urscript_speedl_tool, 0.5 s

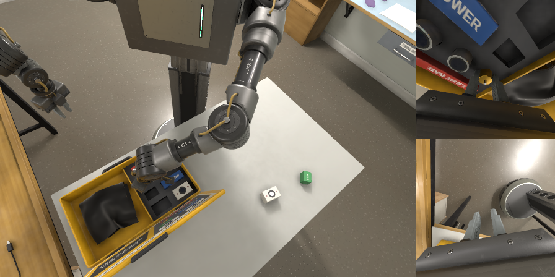R -507 726 483, 0 100 0, 40 0 92, 24. L -186 820 243, -27 95 12, -41 0 -91, 27. Camera 875, 8 88 47, 100 -9 0

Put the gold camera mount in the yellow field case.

speedl(in_tool([0.000, 0.000, 0.000, 0.00, 0.00, 0.00]), a=5) # right
rq_move(200) # right
speedl(in_tool([0.001, 0.001, 0.003, 0.00, 0.00, 0.00]), a=5) # left
rq_move(255) # left
